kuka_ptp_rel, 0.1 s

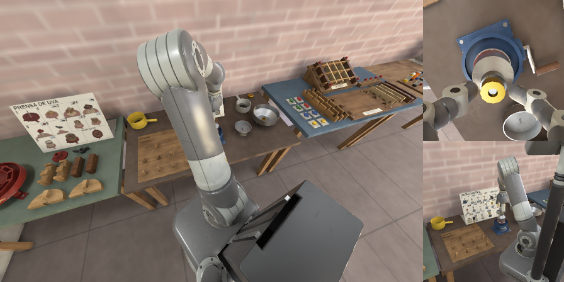R joints -5 25 -51 111 6 64 -28, 450 -299 190, 1 -1 -100, 68 -73 2, 38, tips 0 -31 176, 30 124 157, 0 30 178, -30 125 157. Torso joints 700. Base. Camera -4 109 792, 45 -39 -80, -65 -76 0

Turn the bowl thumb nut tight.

PTP_REL {A1 2.46, A2 -0.84, A3 3.10, A4 -0.09, A5 -1.49, A6 -0.34, A7 -9.90}
GRIP(37.6)
